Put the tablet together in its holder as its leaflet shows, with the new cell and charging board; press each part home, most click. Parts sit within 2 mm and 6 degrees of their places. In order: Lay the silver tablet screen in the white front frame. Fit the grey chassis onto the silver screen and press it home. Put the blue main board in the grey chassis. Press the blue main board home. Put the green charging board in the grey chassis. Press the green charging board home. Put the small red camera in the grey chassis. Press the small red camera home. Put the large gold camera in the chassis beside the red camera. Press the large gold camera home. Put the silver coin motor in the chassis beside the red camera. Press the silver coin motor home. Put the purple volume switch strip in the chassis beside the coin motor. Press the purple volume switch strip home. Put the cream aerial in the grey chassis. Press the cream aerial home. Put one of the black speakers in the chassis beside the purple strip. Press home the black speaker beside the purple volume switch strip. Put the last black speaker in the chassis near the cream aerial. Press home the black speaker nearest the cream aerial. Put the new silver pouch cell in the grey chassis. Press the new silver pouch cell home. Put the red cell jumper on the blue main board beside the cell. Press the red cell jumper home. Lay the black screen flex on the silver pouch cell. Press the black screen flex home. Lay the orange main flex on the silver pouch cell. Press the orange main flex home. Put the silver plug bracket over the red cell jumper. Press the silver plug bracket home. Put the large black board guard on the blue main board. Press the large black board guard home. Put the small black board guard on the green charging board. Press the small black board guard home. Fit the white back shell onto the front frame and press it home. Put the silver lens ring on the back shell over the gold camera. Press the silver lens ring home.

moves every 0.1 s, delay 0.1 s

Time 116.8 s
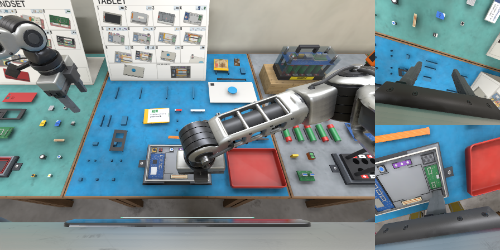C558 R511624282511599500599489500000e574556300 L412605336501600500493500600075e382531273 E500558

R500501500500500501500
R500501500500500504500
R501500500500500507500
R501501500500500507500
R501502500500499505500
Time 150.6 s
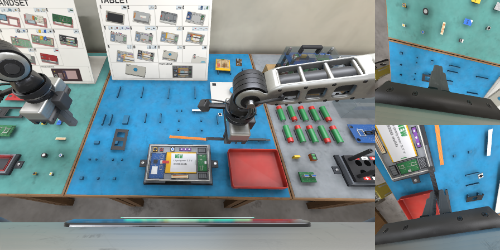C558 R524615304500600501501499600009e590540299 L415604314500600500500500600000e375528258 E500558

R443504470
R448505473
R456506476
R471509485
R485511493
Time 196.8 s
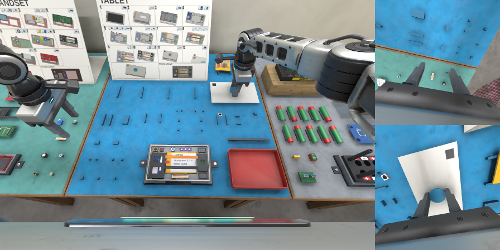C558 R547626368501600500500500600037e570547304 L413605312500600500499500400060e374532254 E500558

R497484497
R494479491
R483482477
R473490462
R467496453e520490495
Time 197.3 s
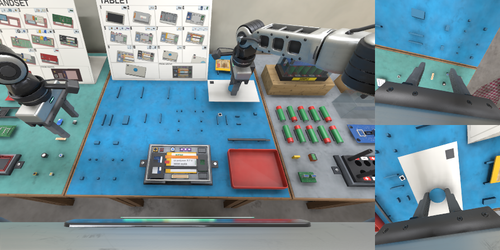C558 R540618359501600501500499600037e580541303 L413605312500600500499500400060e374532254 E500558

R465498451
R464500450
R464500450
R464500450
R464500450
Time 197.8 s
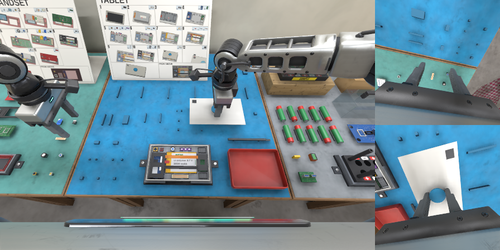C558 R522618332501600501500499600037e583539302 L413604312500600500499500400060e374532254 E500558

R464500450
R464500450
R464500450
R465500451
R469500456500501501500
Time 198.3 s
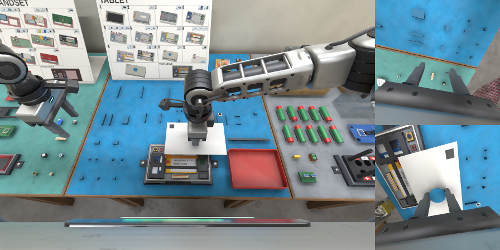C558 R503618305501600500500500600037e572543305 L413605312500600500499500400060e374532254 E500558

R474501463e474506503
R482504474
R489506485
R495505493
R498502498
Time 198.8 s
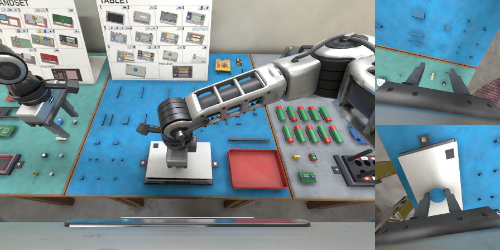C558 R494620292500600501501499600037e562546306 L413605312500600500499500400060e374532254 E500558

R499501500
hold
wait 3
R500503500
R499507500499499499500
R499508500
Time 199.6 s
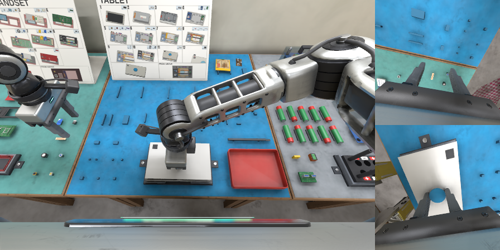C558 R494621292500600500501500600037e562547305 L413605312500600500499500400060e374532254 E500558

R500506500
R500503500
R500502500
hold
hold
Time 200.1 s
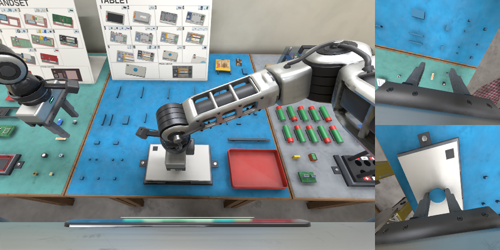C558 R493623292501600500500500600037e561548305 L413605312500600500499500400060e374532254 E500558

R500504500
R500508500
R500511500
R501515500
R501515500
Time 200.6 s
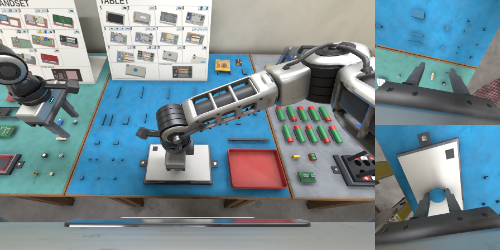C558 R493624293500600500500500600037e561548305 L413605312500600500499500400060e374532255 E500558

R501513500
R501508500
R501502500
R501501500
hold
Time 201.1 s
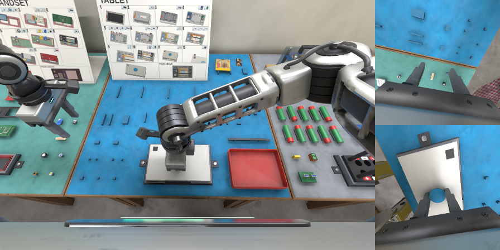C558 R493624292500600500500500600037e561548305 L413605312500600500499500400060e374532254 E500558

hold
hold
R500501500499500500511 L491500500
L483500500
R500499500 L482500500
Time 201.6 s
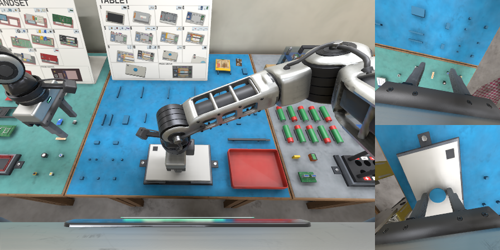C558 R493624292500600500500500600048e561548305 L410604312500600500499500400060e373532253 E500558

R500496500 L486500500
R500491500 L492500500
R502489502
R509492511500499500500
R517497522500498500475
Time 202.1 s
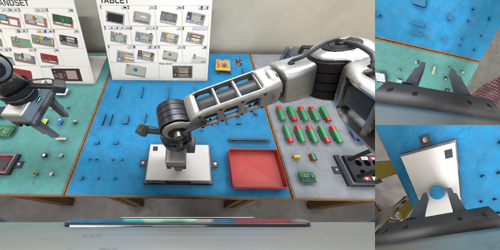C558 R495620294501600499499501600048e564546306 L406604312500600500499500400060e373531251 E500558

R526500534500496500500
R534500544500495500500
R538499549500494500500
R539499550501494500500
R539499550501494500500
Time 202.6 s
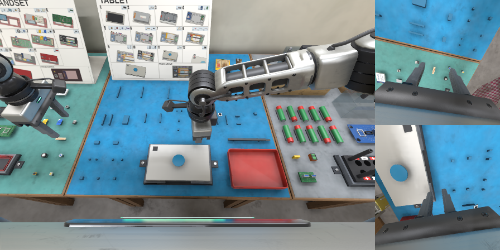C558 R513619317500600500490500600023e579540303 L406604312500600500499500400060e373531251 E500558

R539499549500494500500
R535499545500495500500
R530499538501496500500
R521499527501497500500
R513500517500497500500
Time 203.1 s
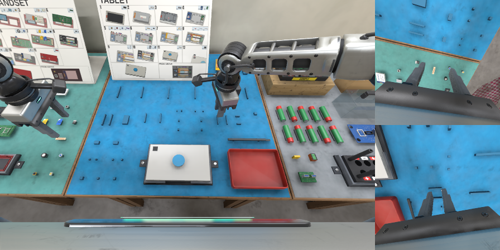C558 R530619339500600500482500598023e586539301 L406604312500600500499500400060e373531251 E500558

R506500508
R503500503
hold
hold
hold
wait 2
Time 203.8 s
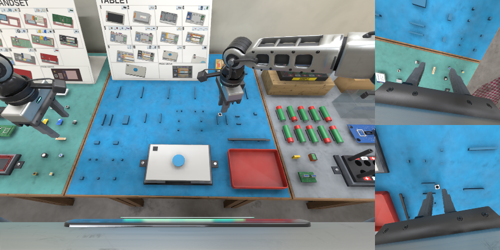C558 R531619341500600500480500598023e586539301 L406604312500600500499500400060e373531251 E500558

R499510500501500500500
R499519499
R499522499
R499518500
R500513500
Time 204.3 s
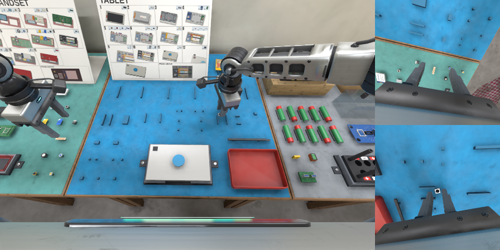C558 R531627341500600501480500598023e584543301 L406604312500600500499500400060e373531251 E500558

R500509500
R500505500
hold
R500501500
R500501500500500500488
hold
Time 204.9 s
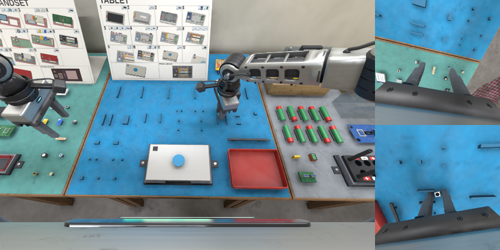C558 R531629341500600501480499598023e583544301 L406605312500600500499500400060e373531251 E500558

hold
hold
R500501500500500500496
R500501500500500500505
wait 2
R500498500
R500493500
R500483500
R497476499e504484502
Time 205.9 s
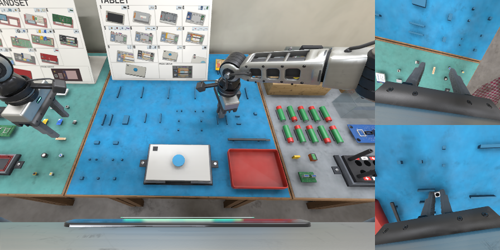C558 R531627341500600500480500598014e584543301 L406605312500600500499500400060e373531251 E500558

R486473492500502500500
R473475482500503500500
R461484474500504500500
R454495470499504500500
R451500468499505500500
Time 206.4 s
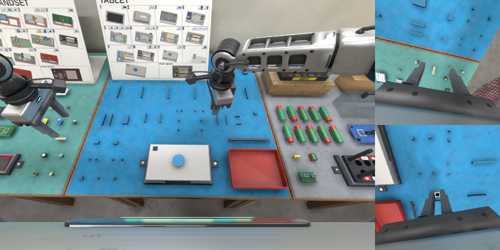C558 R518616332500600501485499599014e578538304 L406604312500600500499500400060e373531251 E500558

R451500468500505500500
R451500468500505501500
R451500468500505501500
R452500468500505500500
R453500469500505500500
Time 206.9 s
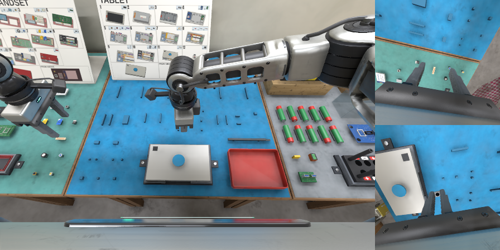C558 R492616315500600500494500600009e558541307 L406604312500600500499500400060e373531251 E500558

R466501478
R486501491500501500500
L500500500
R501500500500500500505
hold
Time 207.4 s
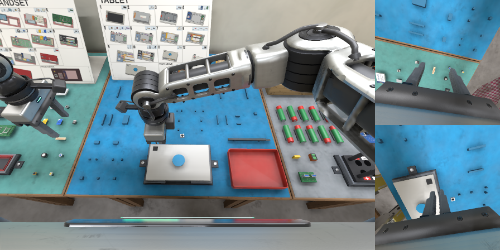C558 R480616307500600501498499600009e550543306 L406604312500600500499500400060e373531251 E500558

hold
R502500501500506500497
R505501503500513500509
R508502505500521500500
R509502507500527500500
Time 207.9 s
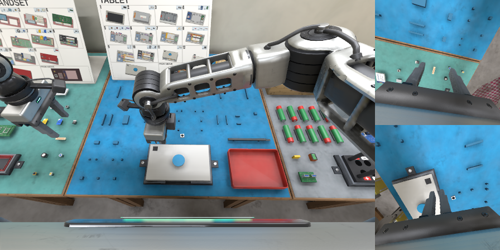C558 R482616308500600501511499599022e552543306 L406604312500600500499500400060e373531251 E500558

R510502507500530500500
R511502508500531500500
R512502508500531500500
R512502508500531500500
R511502507500531500500
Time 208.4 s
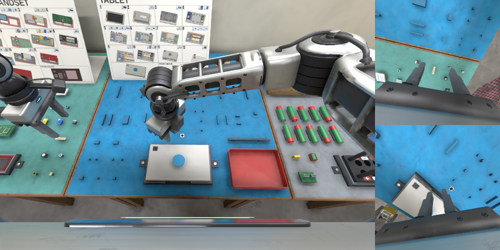C558 R488617312500600500563499578023e558545306 L406604312500600500499500400060e373531251 E500558

R511502507500531500500
R511502508500531500500
R511501508500530500500
R509501507500526500500
R507501505500522500500
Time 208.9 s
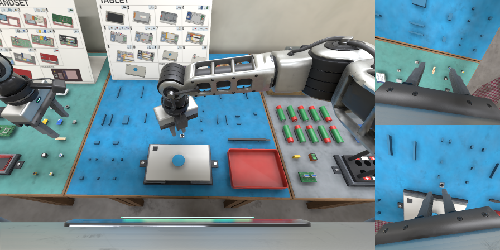C558 R494618316500600500595500531023e563548305 L406604312500600500499500400060e373531251 E500558

R506502503500516500500
R504501502500510500500
hold
R500500501500502500500
hold
